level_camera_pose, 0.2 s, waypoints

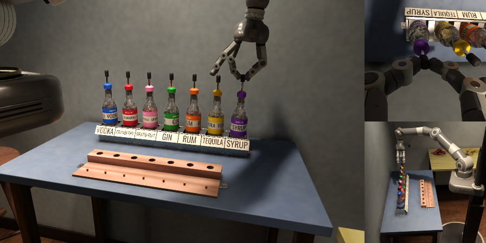R 211 116 879, -10 99 3, -97 -10 23, 7, tips 0 -17 174, 30 99 174, 0 13 178, -30 99 174. Camera 406, 0 31 95, 100 -1 0
R553529470490599503403490523007t500500500i500500500m500500500r500500500

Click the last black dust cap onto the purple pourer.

R553533470490599503403490523000t500530483i500497501m500454469r500497501
